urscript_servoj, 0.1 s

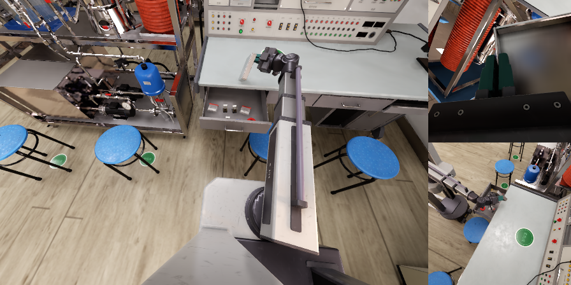R joints 9 90 112 72 -61 -127, 756 38 156, 61 74 -27, -66 30 -69, 4. Torso joints 515. Camera 19 176 597, 47 4 -88, 9 -100 0
servoj([0.1644, 0.090, 0.112, 1.2609, -1.0668, -2.2120])
rq_move(245)
set_torso([0.515])

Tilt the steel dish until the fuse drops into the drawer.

servoj([0.1684, 0.089, 0.112, 1.4183, -1.0722, -2.2057])
rq_move(255)
